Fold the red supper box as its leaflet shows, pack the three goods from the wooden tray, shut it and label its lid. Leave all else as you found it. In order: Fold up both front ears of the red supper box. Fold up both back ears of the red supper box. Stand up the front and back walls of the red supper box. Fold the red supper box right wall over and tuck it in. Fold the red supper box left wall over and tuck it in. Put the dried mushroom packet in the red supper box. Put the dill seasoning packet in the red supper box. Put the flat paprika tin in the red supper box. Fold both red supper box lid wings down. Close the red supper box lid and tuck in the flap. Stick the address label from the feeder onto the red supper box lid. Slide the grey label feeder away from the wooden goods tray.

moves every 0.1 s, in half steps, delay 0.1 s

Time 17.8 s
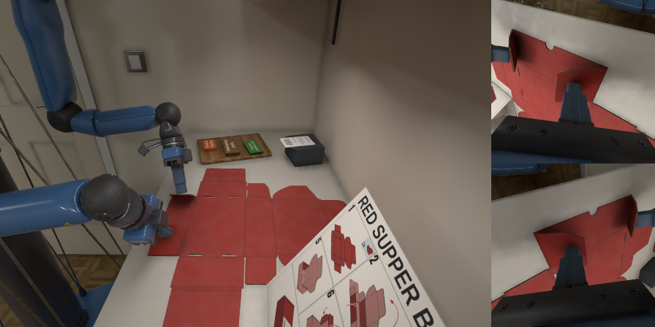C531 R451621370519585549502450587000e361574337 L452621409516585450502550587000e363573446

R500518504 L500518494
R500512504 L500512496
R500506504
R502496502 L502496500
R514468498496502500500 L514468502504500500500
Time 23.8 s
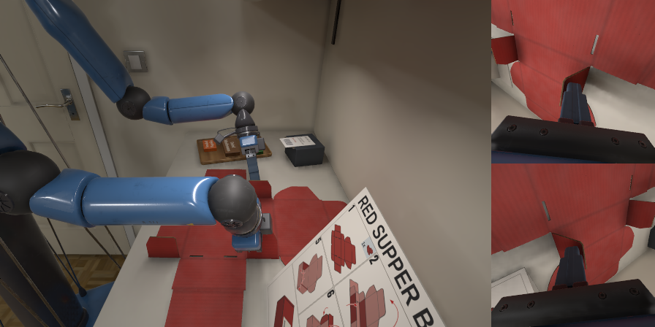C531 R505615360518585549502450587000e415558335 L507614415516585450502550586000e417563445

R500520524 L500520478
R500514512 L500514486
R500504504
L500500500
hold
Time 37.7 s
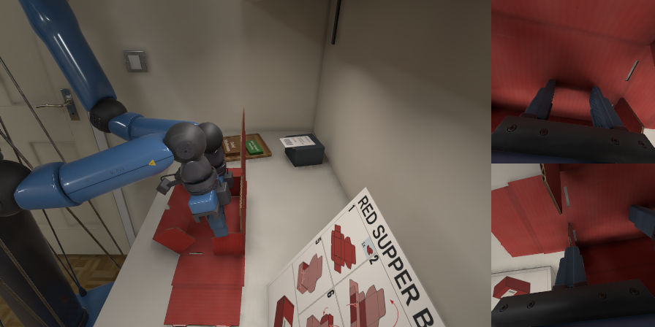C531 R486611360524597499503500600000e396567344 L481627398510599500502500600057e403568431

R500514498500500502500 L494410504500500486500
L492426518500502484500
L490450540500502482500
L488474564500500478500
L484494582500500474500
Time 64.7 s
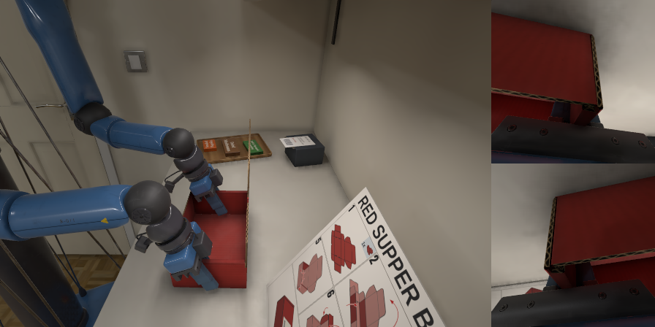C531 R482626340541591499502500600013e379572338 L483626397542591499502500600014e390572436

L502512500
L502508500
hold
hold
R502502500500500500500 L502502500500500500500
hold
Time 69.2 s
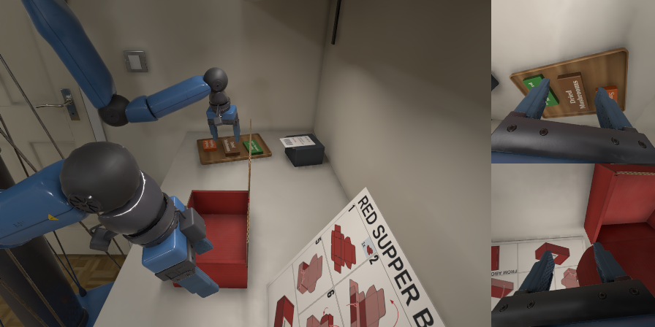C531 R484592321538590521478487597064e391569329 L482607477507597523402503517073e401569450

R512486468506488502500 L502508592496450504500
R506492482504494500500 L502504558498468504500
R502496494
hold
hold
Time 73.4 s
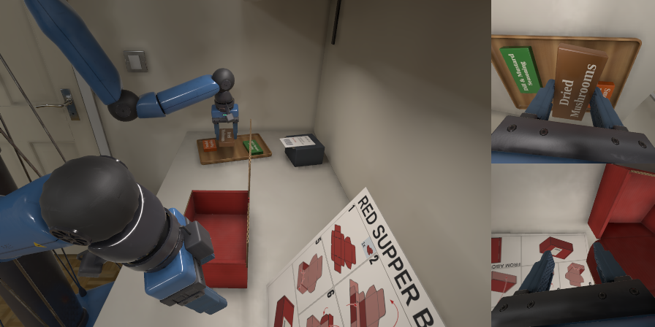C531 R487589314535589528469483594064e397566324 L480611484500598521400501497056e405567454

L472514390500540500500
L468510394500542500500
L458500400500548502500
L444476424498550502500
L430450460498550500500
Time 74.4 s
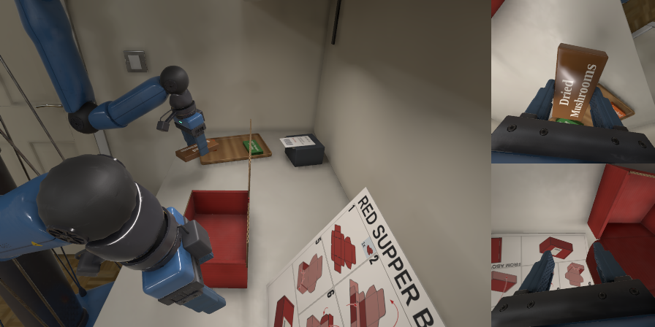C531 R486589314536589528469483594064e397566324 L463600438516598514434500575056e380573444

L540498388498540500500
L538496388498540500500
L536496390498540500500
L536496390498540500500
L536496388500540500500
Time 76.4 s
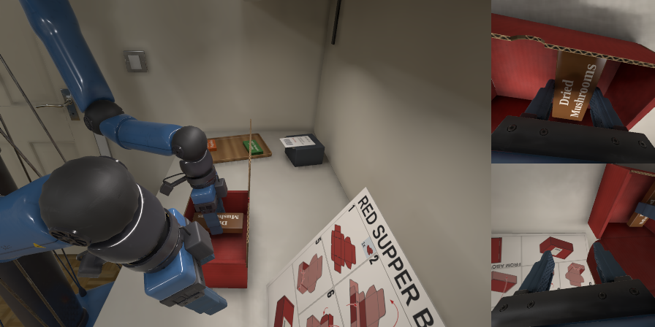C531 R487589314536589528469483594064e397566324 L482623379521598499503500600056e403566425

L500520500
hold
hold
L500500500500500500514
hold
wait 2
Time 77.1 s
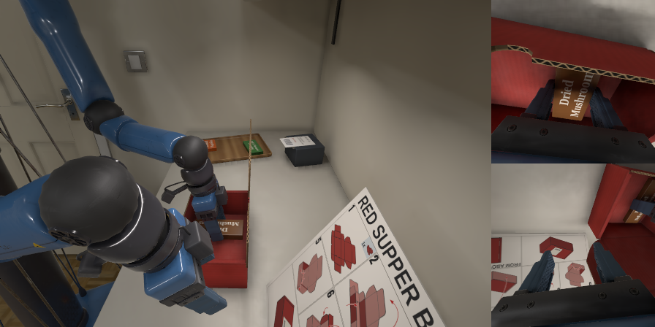C531 R487589314536589528469483594064e397566324 L482627379521598499503500600056e403566425

hold
hold
hold
hold
L500492500
L500460500
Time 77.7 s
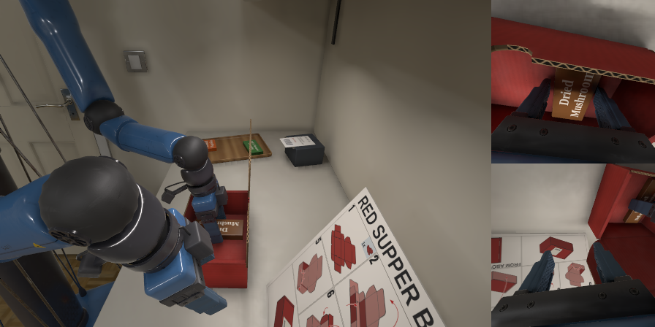C531 R487589314536589528469483594064e397566324 L482627379521598499503500600070e403566425

L500424500
L498400504500502500500
L498396512502504502500
L502420534502510502500
L504452560504518500500
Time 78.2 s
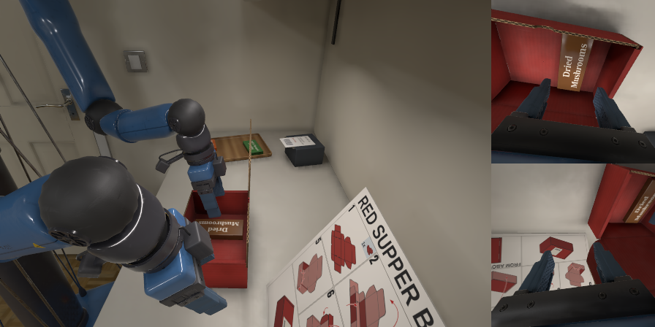C531 R486589314536589528469483594064e397566324 L482605381521598499506500600070e404566424

L506480590506526502500
L510492608506532502500
L510498614506534502500
L510500614506534500500
L512502612506534500500
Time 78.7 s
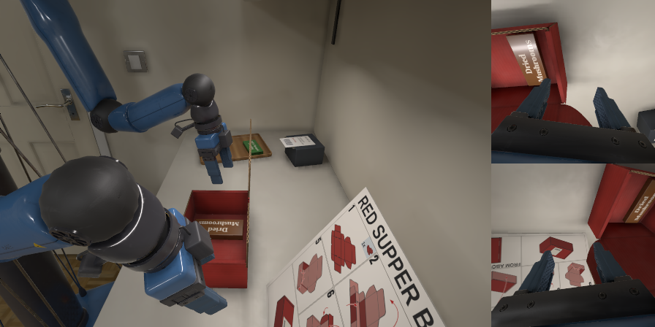C531 R487589314536589528469483594064e397566324 L484600404520598498530496595070e402568434

L514502612506534500500
L518504610506534502500
L522508610508534502500
L528510610508534500500
L530512610506534500500
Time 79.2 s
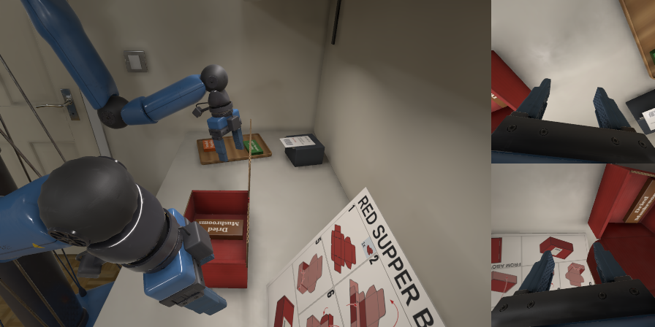C531 R486589314536589528469483594064e397566324 L490602438518598496562492578070e403569443

L530514608506534500500
L530514608508534500500
L532512608508534500500
L532512608506534502500
L532514608506534500500
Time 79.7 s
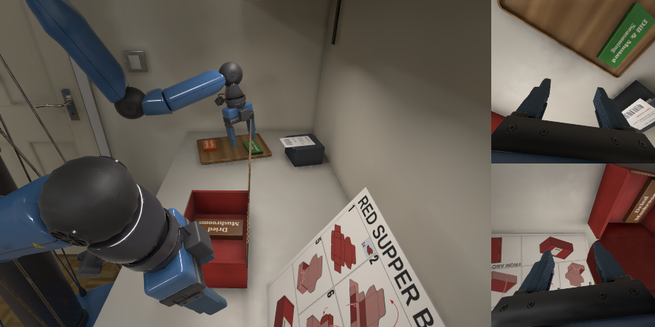C531 R486589314536589528469483594064e397566324 L499606468516599496583489554070e412565452

L530514606506534500500
L528512600506532500500
L524508588506526500500
L514504552506516500500
L506500516
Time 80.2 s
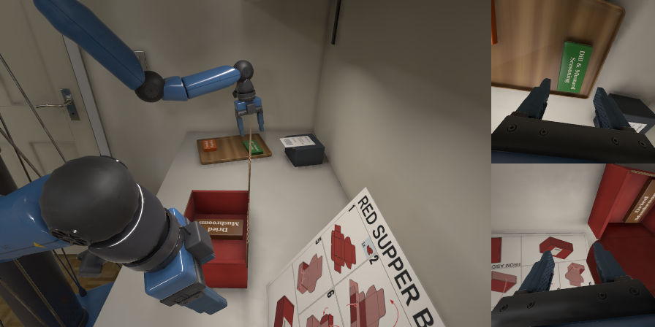C531 R487589314536589528469483594064e397566324 L506609495514599496595488528070e424556465

hold
hold
hold
hold
L498532502
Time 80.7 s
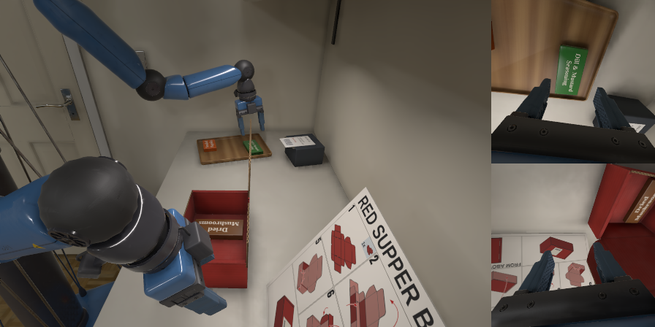C531 R486589314536589528469483594064e397566324 L507609495514599497595487527070e425555466

L498562502
L498564500
L500548500
L500536500
L500528500
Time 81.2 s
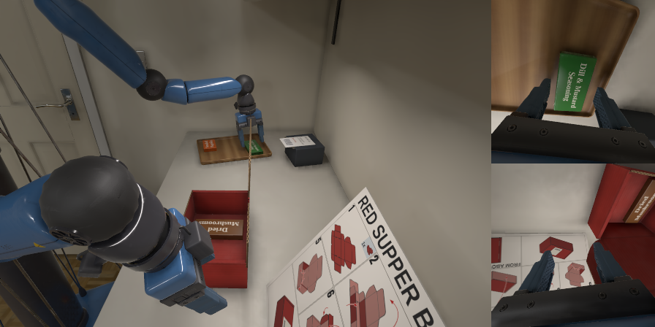C531 R487589314536589528469483594064e397566324 L506623495514599497595488527070e425555466

L500516500
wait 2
L498498500500500500497
L498498500500500500496
hold
L500500500500500500497
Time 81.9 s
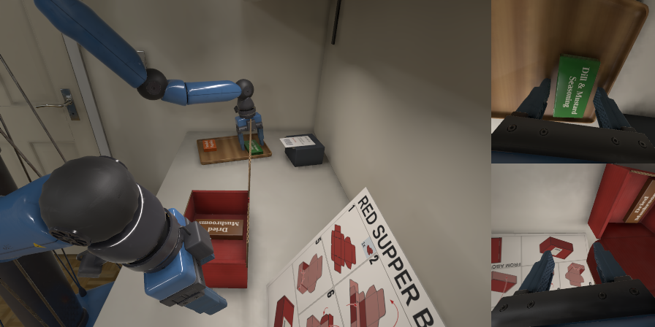C531 R487589314536589528469483594064e397566324 L506626495514599497595487527067e425554466

hold
L500500500500500500497
hold
L500498500500500500497
hold
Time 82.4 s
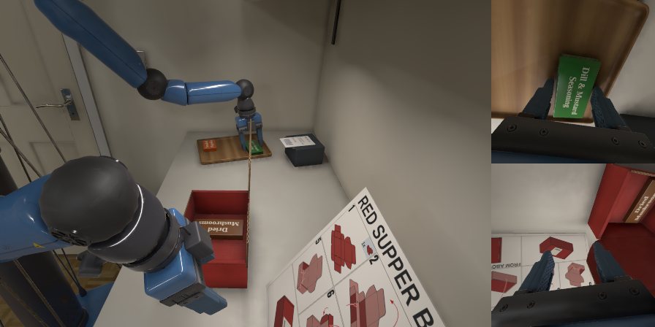C531 R487589314536589528469483594064e397566324 L506626495514599497595487527061e425554466

L500500500500500500497
L498500500
L498500500500500500497
hold
hold
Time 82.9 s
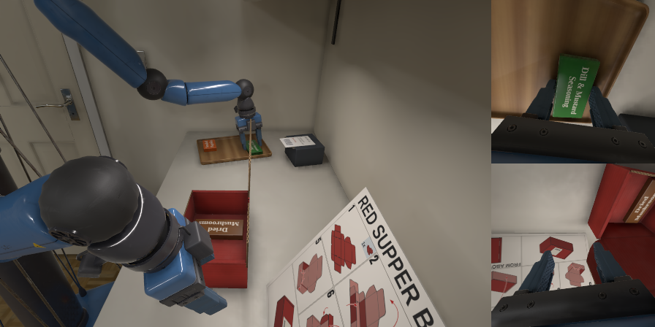C531 R487589314536589528469483594064e397566324 L506626495514599497595487527054e425554466

L500494500
L500460500
L496426494
L478420470498494500500
L456438442498488500500
L440468420498484502500
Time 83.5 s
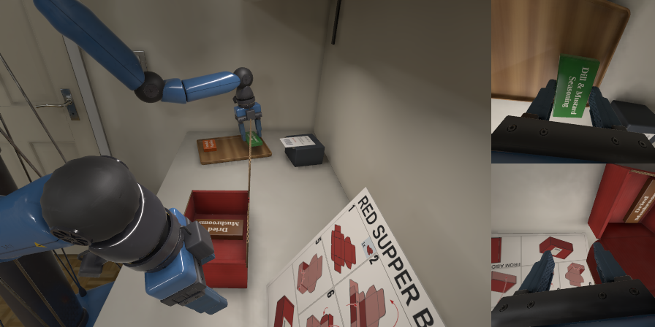C531 R487589314535589528469483594064e397566324 L504613493514599497595487529054e422557464

L432496410498482502500
L428508406498482502500
L428510406498482502500
L430510406496480502500
L430510406496480502500
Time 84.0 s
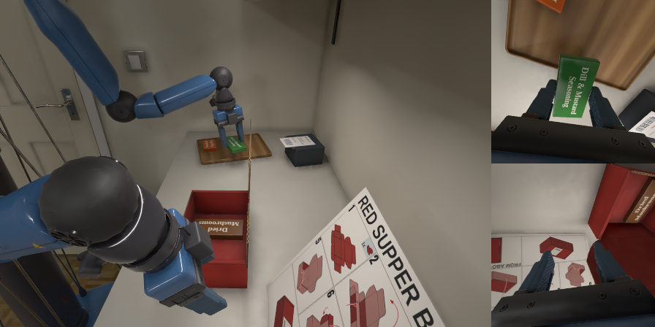C531 R487589314535589528469483594064e397566324 L486610469514599498589488544054e402569452

L428510406498482502500
L428510406498482502500
L430510406496482502500
L430508408496480502500
L430510408498480502500
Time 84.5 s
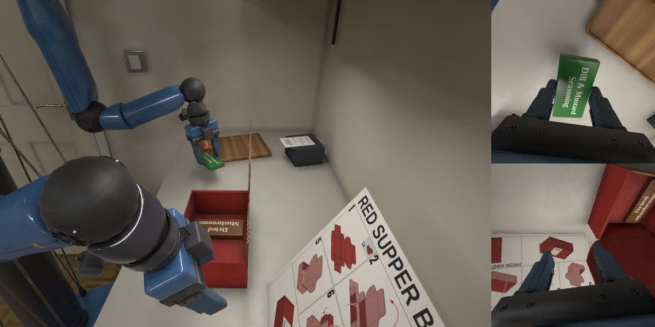C531 R487589314536589528469483594064e397566324 L467613444513599499580490560054e381573445

L430510406498482502500
L430510406496482502500
L430510406496482502500
L430508406496482502500
L430508406496480502500
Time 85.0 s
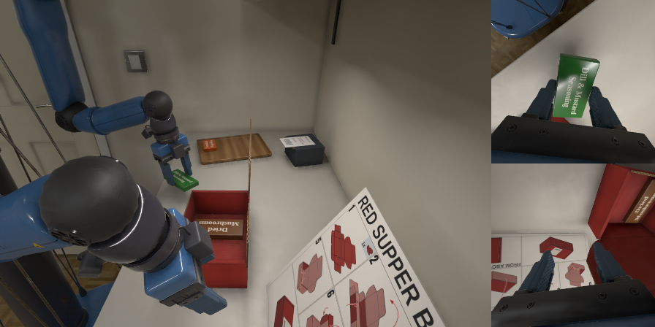C531 R487589314536589528469483594064e397566324 L447615419512599500567492573054e367573447

L434508404496480502500
L442502400496480502500
L460490394498480502500
L480478390498480502500
L500466388496480504500
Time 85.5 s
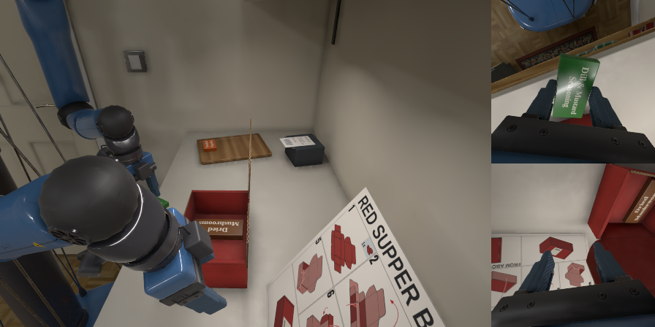C531 R486589314536589528469483594064e397566324 L431615393512599500552494585054e370573449

L514458390496482504500
L520456392496482502500
L524456394498480502500
L540456404498480502500
L560460422496478502500
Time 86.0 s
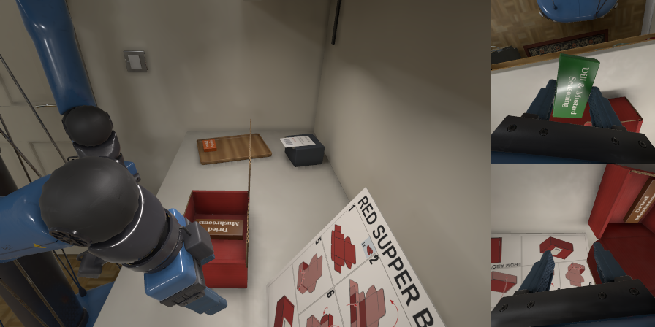C531 R487589314536589528469483594064e397566324 L434605363510600501535496593054e386571426

L586472460496478502500
L606486494498478500500
L614494516498480500500
L614496522496482500500
L612498522496482500500
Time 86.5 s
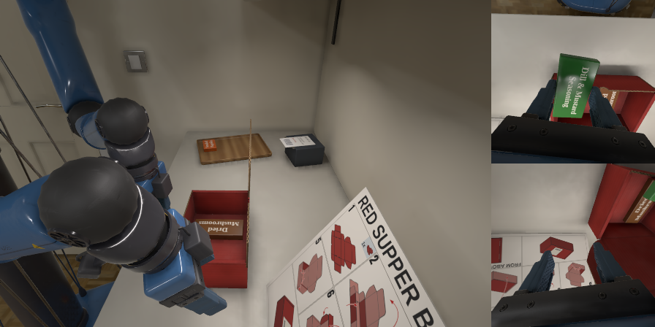C531 R487589314536589528469483594064e397566324 L458599353508600501516498599054e403562411

L602504522498484500500
L572518516500488500500
L540528508
L514520504500498498500
L502506502
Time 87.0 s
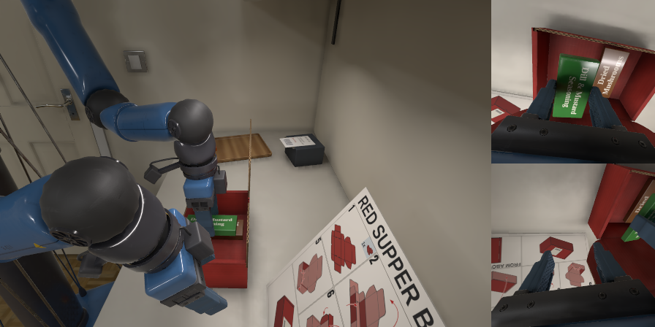C531 R487589314535589528469483594064e397566324 L481602358507600500503500600054e416555409

hold
hold
L498536500
L498572500500502500500
L498588500
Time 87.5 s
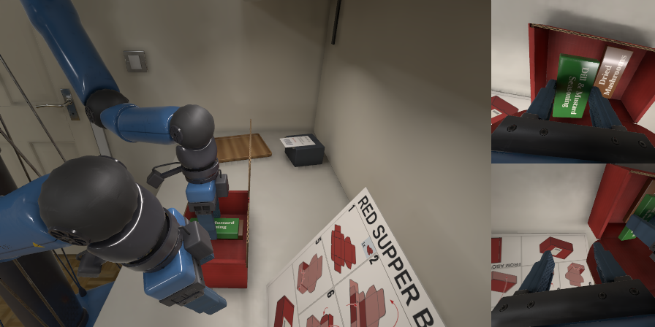C531 R486589314536589528469483594064e397566324 L481606358508600500503500600054e416555409

L500582500
L498566500
L498544500
L500520500
hold
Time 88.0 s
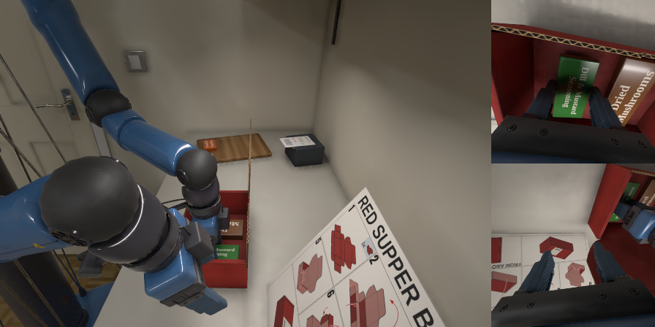C531 R487589314536589528469483594064e397566324 L481626358507600500503500600055e416555409

L500502502
hold
L500502502500500500514
hold
hold
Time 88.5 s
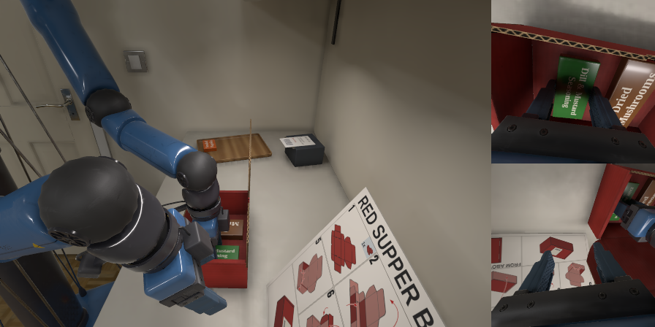C531 R486589314536589528469483594064e397566324 L481626358507600500503500600054e416555409

hold
hold
hold
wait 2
L500492498
L500460498
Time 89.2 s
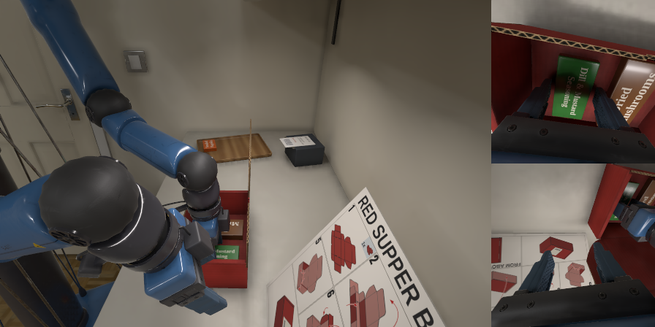C531 R487589314536589528469483594064e397566324 L481626358507600500503500600068e416555409

L500426502
L498404512500496500500
L498402526502492500500
L498424560504484498500
L496454592506476496500
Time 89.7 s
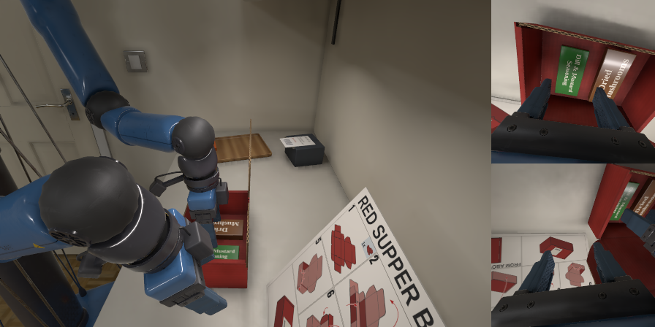C531 R487589314536589528469483594064e397566324 L481607360508600500501500600068e415557411

L496482610506470496500
L496496616506468496500
L496502618508466496500
L496502618508466494500
L496500616508468494500
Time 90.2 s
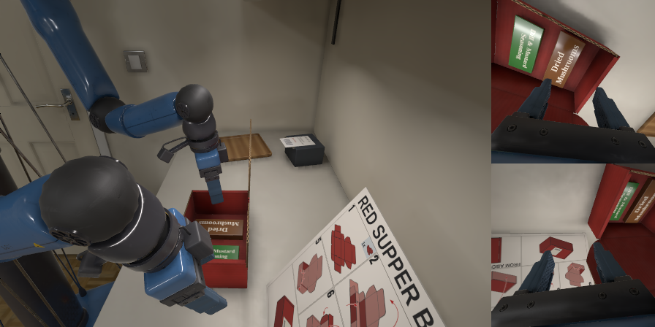C531 R487589314536589528469483594064e397566324 L480601389511599508474495596068e408564424

L494500616508468496500
L490504616508466496500
L482506612508466494500
L466512606508466494500
L448520598508466494500
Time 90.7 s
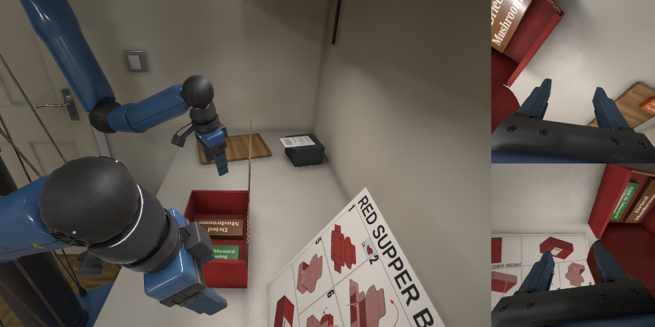C531 R487589314536589528469483594064e397566324 L478602420512598518445492583068e399569436

L434526588508468494500
L424530580508468494500
L420530578506468496500
L420530578506468496500
L422532578508468494500
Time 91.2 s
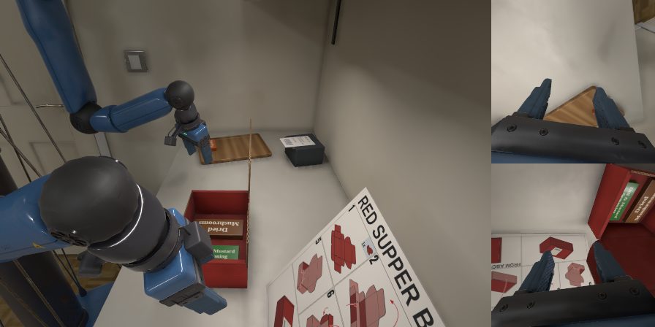C531 R486589314536589528469483594064e397566324 L460609445510596527421491561068e379574444

L422532576508468494500
L422530578508468496500
L428526580508466496500
L458514590508462494500
L492502598508460494500
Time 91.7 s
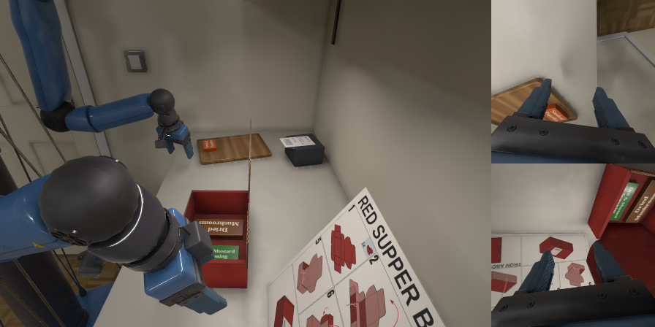C531 R486589314536589528469483594064e397566324 L439617467505593536406492533068e357572444

L534488594508462494500
L566476586508464494500
L580468580508466496500
L578466578508468496500
L570468572508472494500
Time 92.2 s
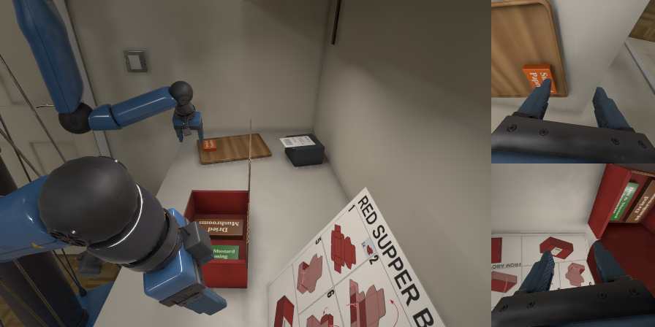C531 R487589314536589528469483594064e397566324 L449614491496591542400497498068e375574445

L562472562506474494500
L536482536
L512492510502496500500
hold
L498500498
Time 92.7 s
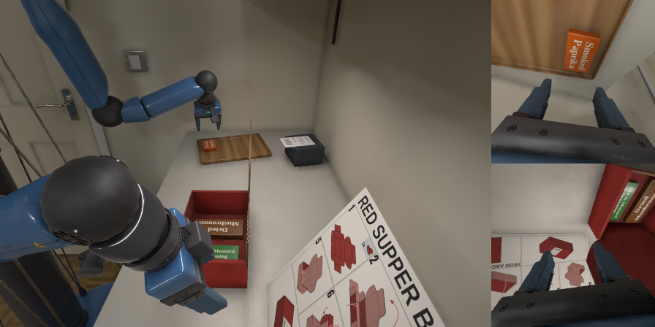C531 R487589314535589528469483594064e397566324 L462608504491589544402500480068e393571452

L498500500
hold
L500516500
L498546500500504500500
L496560500
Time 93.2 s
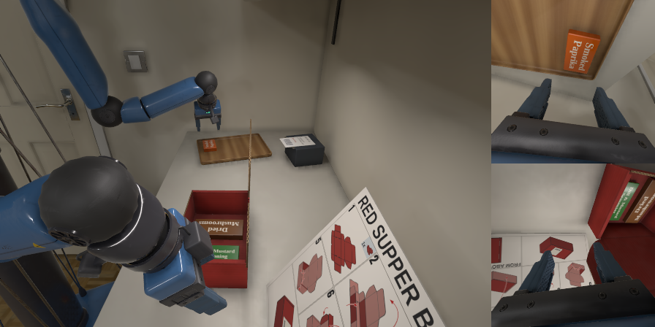C531 R487589314536589528469483594064e397566324 L462609504491589545402500480068e393571451

L498554500
L500542498500502498500
L500532498
L500522500
hold
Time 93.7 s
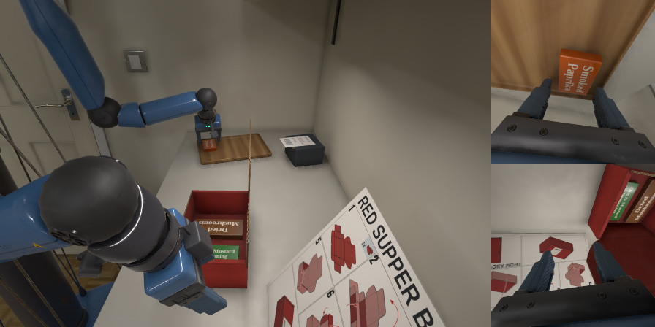C531 R487589314536589528469483594064e397566324 L461623504492589545402501482068e390572451

hold
hold
L498500498500500500497
L498500500500500500496
hold
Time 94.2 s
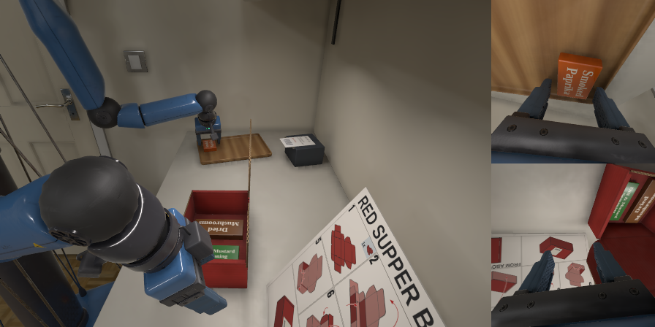C531 R487589314536589528469483594064e397566324 L461624504493589545402501482068e390572451

hold
L500500500500500500497
hold
L500498500500500500497
hold
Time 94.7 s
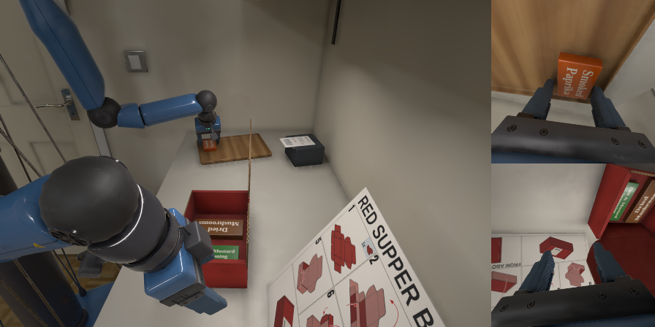C531 R487589314536589528469483594064e397566324 L461624504493589545402501482058e390572451

L500500500500500500497
hold
L500500500500500500497
hold
L500498500500500500497
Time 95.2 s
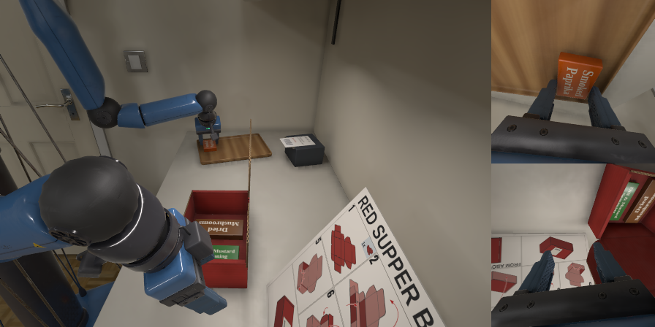C531 R487589314536589528469483594064e397566324 L461624504493589545402501482052e390572451

hold
L500478500
L500442498
L504420482500508500500
L510420452500520500500
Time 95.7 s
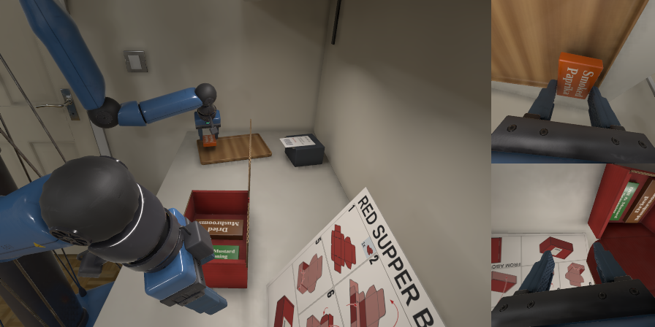C531 R487589314535589528469483594064e397566324 L462616503493589545401501483051e390572451

L516440424500532500500
L522466402500540502500
L524484390500544502500
L526490388500546500500
L524492388500548500500
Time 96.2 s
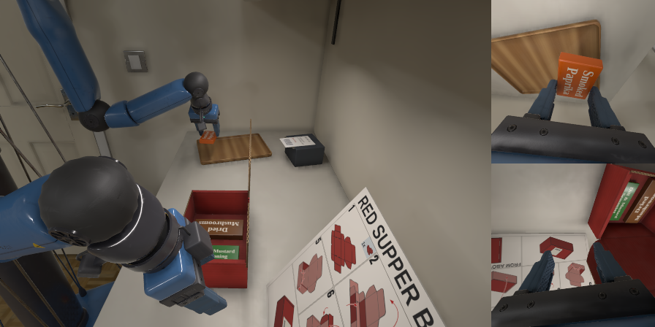C531 R487589314536589528469483594064e397566324 L467604479508589545401500517051e386573446

L524490388500548500500
L522488386498548500500
L522488386498548500500
L522488386500548500500
L522488384500546500500
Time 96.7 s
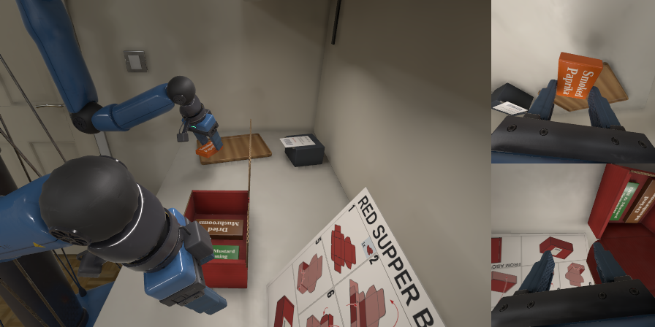C531 R487589314536589528469483594064e397566324 L472601448527589537419500559051e382573443

L522486384498546500500
L522486384498548500500
L522486384500548500500
L522488384500548500500
L522488382498548500500
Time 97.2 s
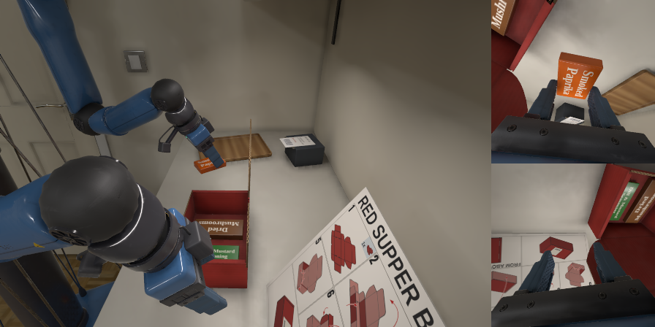C531 R487589314536589528469483594064e397566324 L478597417540589522452500588051e386573439

L522490382498548500500
L524496384500546500500
L526502386500546500500
L524516406498540500500
L516532440498526500500
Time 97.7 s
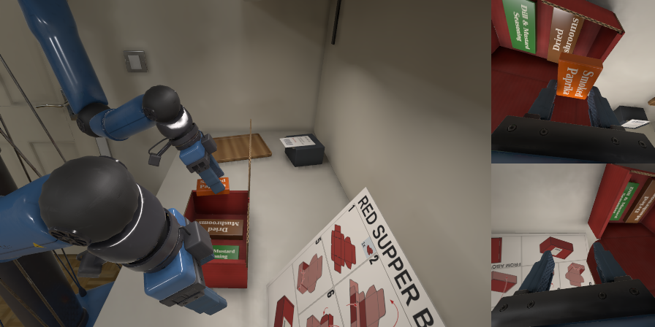C531 R487589314536589528469483594064e397566324 L484596385546589503494499600051e395570429

L508530470500512500500
L502516490
hold
L500500502498500500500
hold
